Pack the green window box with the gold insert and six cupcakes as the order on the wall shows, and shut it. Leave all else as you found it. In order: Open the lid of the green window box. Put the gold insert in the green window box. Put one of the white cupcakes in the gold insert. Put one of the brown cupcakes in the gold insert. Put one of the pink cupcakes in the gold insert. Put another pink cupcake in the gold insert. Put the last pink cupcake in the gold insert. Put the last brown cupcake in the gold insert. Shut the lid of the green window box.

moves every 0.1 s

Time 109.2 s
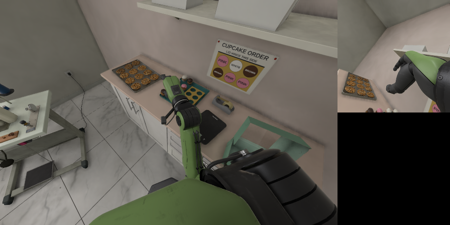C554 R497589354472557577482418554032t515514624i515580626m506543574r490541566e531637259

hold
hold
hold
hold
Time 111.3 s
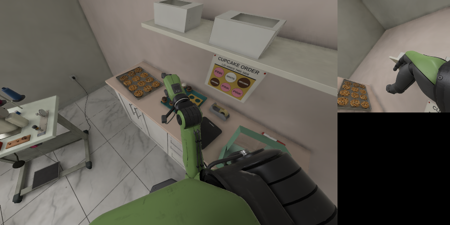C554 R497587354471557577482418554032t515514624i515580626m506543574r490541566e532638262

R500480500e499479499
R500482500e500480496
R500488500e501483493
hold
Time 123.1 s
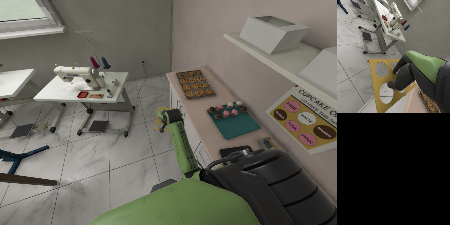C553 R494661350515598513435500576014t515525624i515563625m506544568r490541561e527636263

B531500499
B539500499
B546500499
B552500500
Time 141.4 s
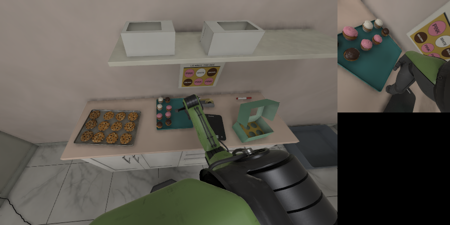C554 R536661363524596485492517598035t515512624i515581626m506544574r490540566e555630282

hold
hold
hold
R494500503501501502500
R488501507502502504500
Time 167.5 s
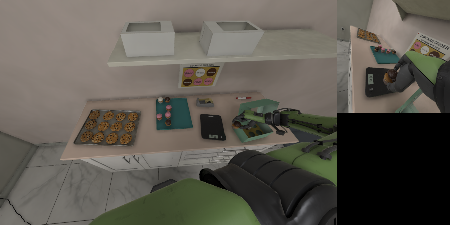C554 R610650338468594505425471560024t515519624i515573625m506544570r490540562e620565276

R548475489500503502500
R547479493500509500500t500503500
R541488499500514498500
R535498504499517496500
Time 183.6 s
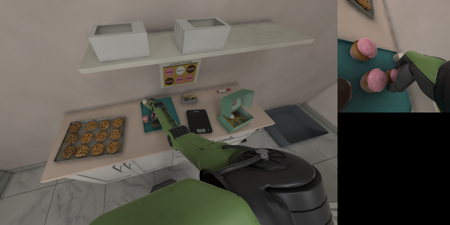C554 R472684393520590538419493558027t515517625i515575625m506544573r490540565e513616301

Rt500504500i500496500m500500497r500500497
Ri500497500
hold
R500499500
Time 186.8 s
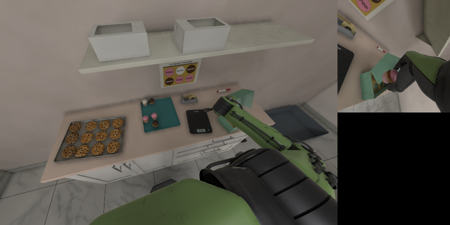C554 R590633353551586501532480593024t515520624i515574626m506543570r490540563e607600273

R550505500508513495500
R551514507506510497500
R549523511504506499500
R546529512502502501500
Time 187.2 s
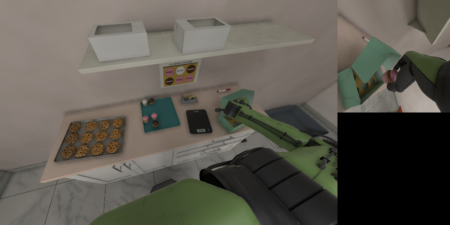C554 R614640355555584501545470584024t515520624i515573626m506543570r490540563e614588272

R542533512500499502500
R539535513498498503500
R533534514496496503500
R526530514495496502500
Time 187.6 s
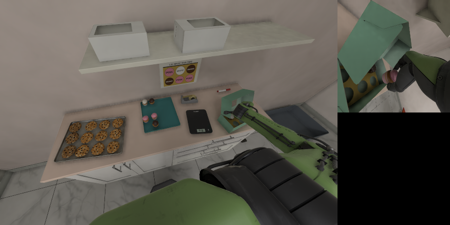C554 R629653360552586500544474586023t515520624i515573626m506543570r490540563e612592272

R517521511495496501500
R508513508497497500500
R503505504
R500501500
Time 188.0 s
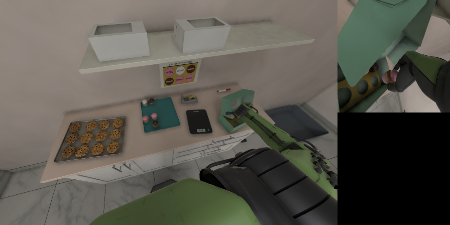C554 R634660364551586497541479589023t515520624i515573626m506543570r490540563e608598273

hold
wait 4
R499499500
hold
hold
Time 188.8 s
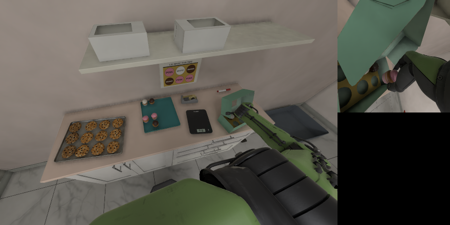C554 R634660363551586497541478589023t515520624i515572626m506543570r490540563e608598273

hold
R503504503499499500500
R506510505498498500500
R510517508497497500500
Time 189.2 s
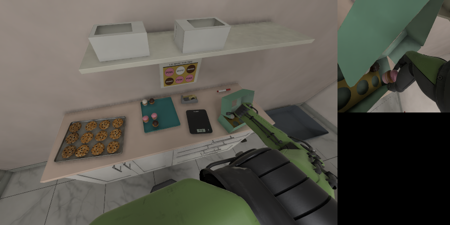C554 R636663365551586496539481590023t515520624i515572626m506543570r490540563e607600274

R514523510496495500500
R515529509495494501500
R515531506496495501500
R511527503498495501500
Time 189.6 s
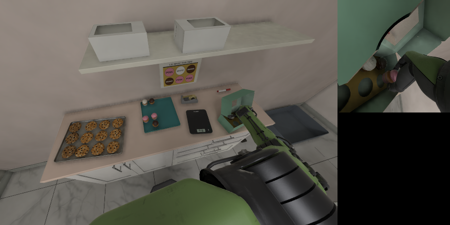C554 R642675368550586495532487594023t515520624i515572626m506543570r490540563e598606280

R507522501499495501500
R504517499500497501500
R502512499500498501500
R501507500
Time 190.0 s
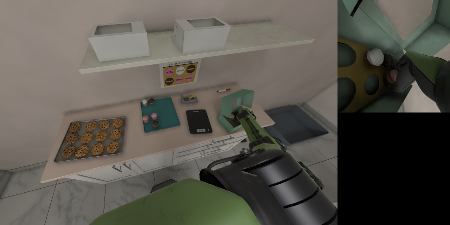C554 R644682368549587496528488595023t515520624i515572626m506543570r490540563e594609284

R500504500501499500500
R500502500501499500500
Rt501503500i500497499
R500500500500500500500
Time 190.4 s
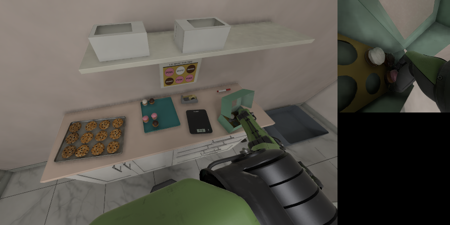C554 R644683368549587498527488596023t515520624i515572626m506543570r490540563e593609285

hold
Ri500498500
Rt500501500i500499500
R499500500t500499500i500501500
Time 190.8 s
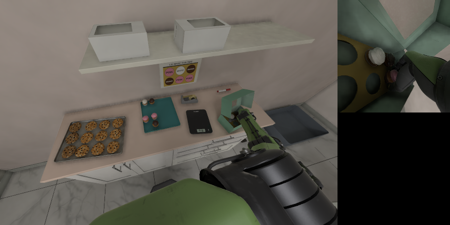C554 R644683368549587497527488595023t516520624i515572626m506543570r490540563e593609285

R499501500t500497500i500502500
R500501500t500496500i500504500
R500500500t500495500i500505500
R500498500t500492500i500507500m500500502r500500501
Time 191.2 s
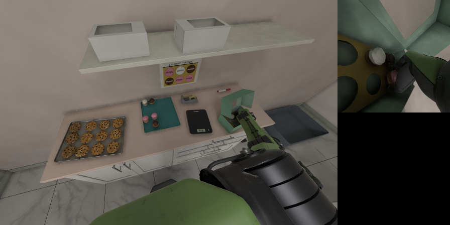C554 R644684368549587497527488596028t515517624i515576626m506543570r490540563e593609285

R500495500501501501500t500492500m500500503r500500502
R500492500503503501500t500493500m500500503r500500503
R500487499504504502500t500499500m500500503
R498482499504505502500t500502500
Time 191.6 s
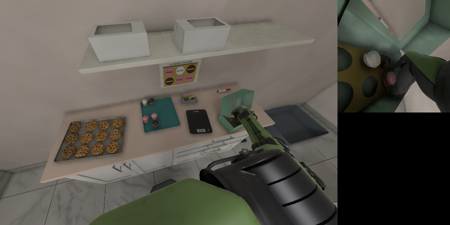C554 R644679368547588499532484594038t515509624i515581626m506543574r490540566e596608282

R492474497505506502500t500503500
R485467494506507502500
R475465487505506501500
R467468480503503499500
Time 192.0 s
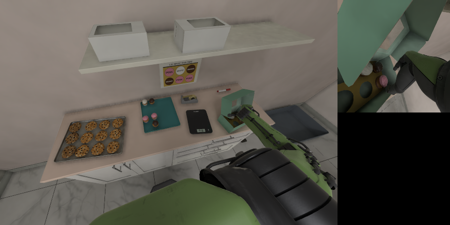C554 R635665365546589502540477589036t515512624i515581626m506543574r490540566e605601274

R462474473
R460480468499499498500
R459484466497497498500
R459487466496496498500
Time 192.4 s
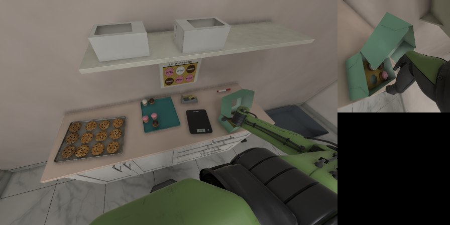C554 R619656351548587502537477590036t515512624i515581626m506543574r490540566e615588268

R457489469495494499500
R453491474495492500500
R450494484494489502500
R448499493494487504500
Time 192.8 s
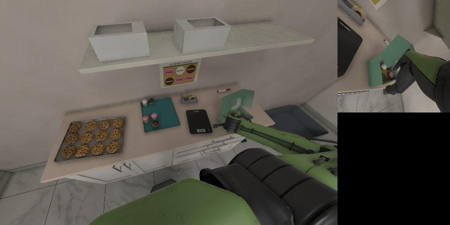C554 R599652342547588502524485596036t515512624i515581626m506543574r490540566e617584266

R447502502495485505500
R446504509496484505500
R446506512497484505500
R447507513498484505500
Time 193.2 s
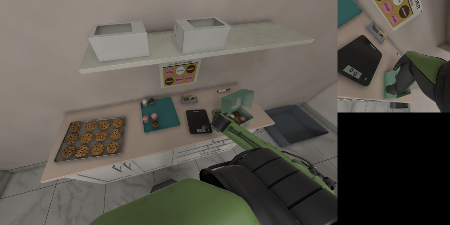C554 R575654346539592507502491600036t515512624i515581626m506543574r490540566e606605261

R448507514498484504500
R448507514498484503500
R448508514499484503500
R448508514499485503500
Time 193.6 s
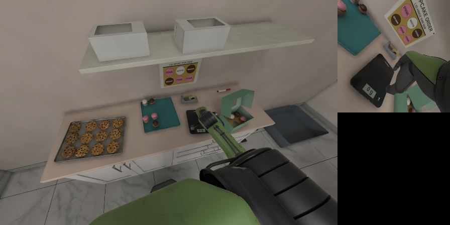C554 R553657352533594514479493598036t515512624i515581626m506543574r490540566e585624261

R449508513500485502500
R448508513500485502500
R448508513500485501500
R448508513500486501500
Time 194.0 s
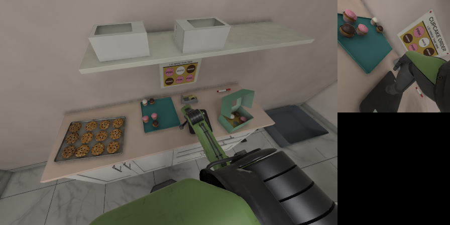C554 R531661359527594520459493591036t515512624i515581626m506543574r490540566e563633264

R447508513500486501500
R447508513501486501500
R447508513501486501500
R447508512501487500500
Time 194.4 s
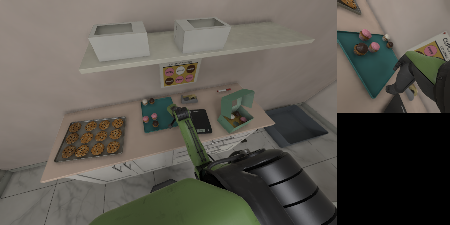C554 R508664365522594525441492580036t515512624i515581626m506543574r490540566e542636268

R447508512501487500500
R447508512501487500500
R449508511501488500500
R453507510501489500500
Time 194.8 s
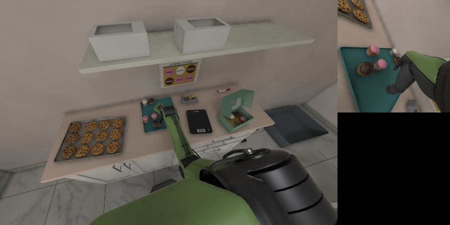C554 R489667370517594529429492569036t515512624i515581626m506543574r490540566e526633274

R464505507501492500500
R477503504501495500500
R489502501500497500500
R496500499500499500500
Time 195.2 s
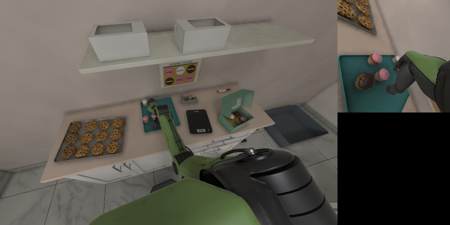C554 R478669372515594532422492562036t515512624i515581626m506543574r490540566e519631277

hold
hold
R500500500
hold
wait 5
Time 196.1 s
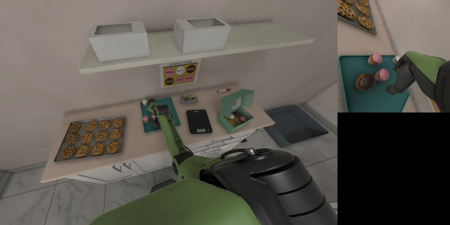C554 R478669372515594532422491563036t515512624i515581626m506543574r490540566e518631277

R497504504499500500500t500501500i500498500
R493510507t500503500i500497500m500500498r500500499
R490518510499499499500t500501500i500499500m500501500r500500501
R489524510499499499500t500503500i500497500m500500499r500500499
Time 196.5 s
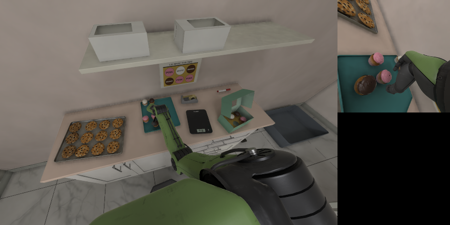C554 R475675375516594530422493562033t515514624i515579626m506544574r490540566e517629280

R492523506t500501500i500500499m500500501r500500501
R497520501t500502500i500497500m500500499r500500499
R499515499t499500500i500501500m500500501r500500501
R500510499501499499500
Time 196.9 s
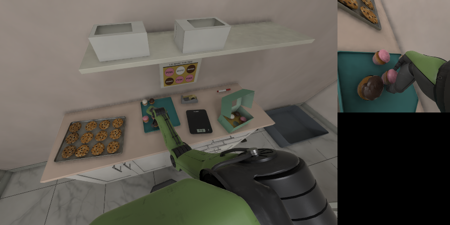C554 R473683376516594530422493562031t515515624i515578626m506544574r490540566e516628283

R500505500
hold
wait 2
Rt500505500i500495500
hold
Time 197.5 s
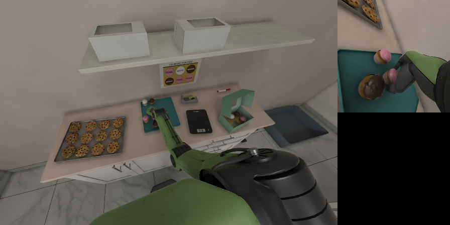C554 R474684376516594531421493561031t515515625i515578626m506544574r490540566e516628284

Ri500495500
Rt501500500i500499500
Rt500502499i500497499m500500499r500500498
Rm500500497r500500497
Rt500504500i500496500
Ri500497500r500500498
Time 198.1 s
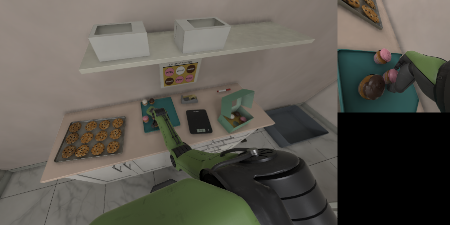C554 R474684376516594531421493561027t515518624i515575625m506544572r490540564e516628283

Rm500500499
Rm500500499
hold
R500497500
R499491500
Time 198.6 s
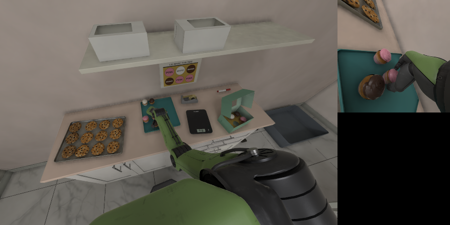C554 R474684376516594531421494561026t515519625i515574625m506544571r490540563e516628283

R501483500499501501500
R505476499498502501500
R516471498499504501500
R529468497499506500500
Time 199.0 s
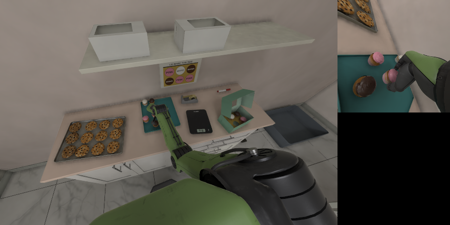C554 R477674376516594529423493564025t515519625i515574625m506544571r490540563e518629282

R540469495499509500500
R547474494500511500500t500503499i501496499
R549479493500512500500
R550481493500513500500
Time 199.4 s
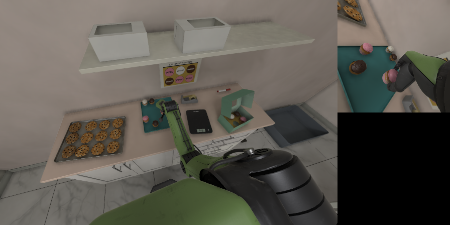C554 R495662373519595526434493575025t515519624i515573625m506544571r490540563e529632278

R551482493500514500500
R552483492500515500500
R552483492500515500500
R552483492499516499500
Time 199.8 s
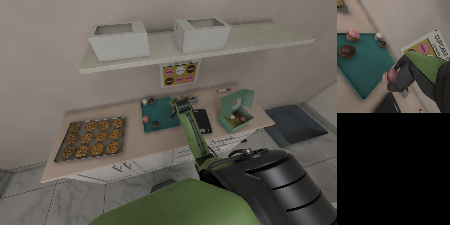C554 R517654369524595521451493587025t515519624i516573625m506544571r490540563e546634276

R552483491499517499500
R551484491499518500500
R549484491499519500500
R546484491499519499500
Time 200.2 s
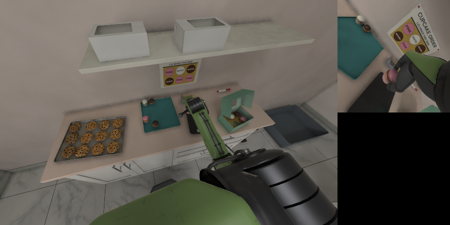C554 R536648365528595514473494596024t515519624i516573625m506544571r490540563e564630276

R543485492500519499500
R541487492500519499500
R539487492500519498500
R538488492500519498500
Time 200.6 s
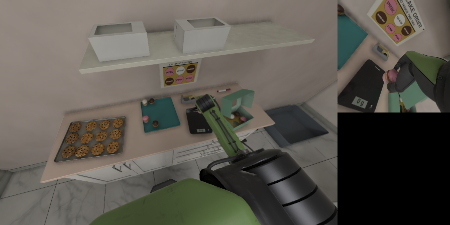C554 R556642361532595504504494600024t515519624i516573625m506544571r490540563e579623277

R536488492500519498500
R534489492500518498500
R534489492501518497500
R534490492501518497500
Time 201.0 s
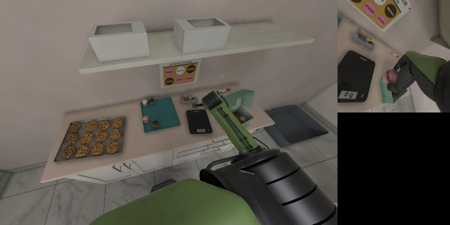C554 R571637357535594496531492595024t515519624i516573625m506544571r490540563e589616279

R534491493501519496500
R534491493501518496500
R535492494502518495500
R536493495502518495500
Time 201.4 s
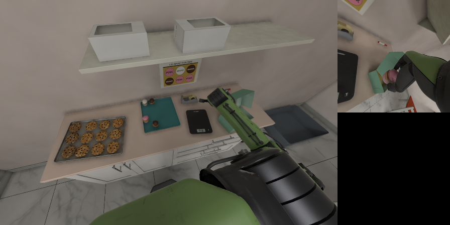C554 R586633354538592488555488582024t515519624i516573625m506544571r490540563e596609280

R539497498502518495500
R543502502503518495500
R545511506503516496500
R545521509504513498500
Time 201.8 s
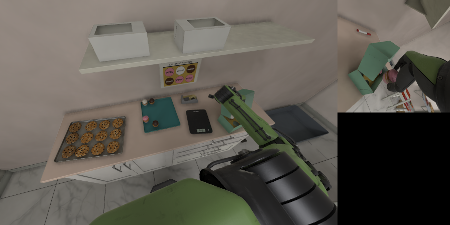C554 R602634354540590482572481567024t515519624i516573625m506544571r490540563e600604281

R542530509505510500500
R538537508506506501500
R531539507505502503500
R522537506503499503500
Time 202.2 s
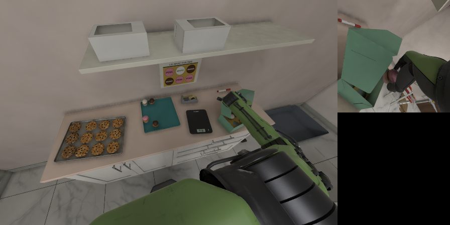C554 R620649358536592483581478555024t515519624i516573625m506544571r490540563e601604280

R514530505502497503500
R508520504501496502500
R504511502
Rt501504500
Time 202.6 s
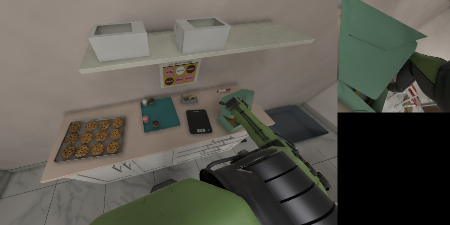C554 R625659360534593486579480558024t515519624i516573625m506544571r490540563e600606279

hold
hold
hold
hold
hold
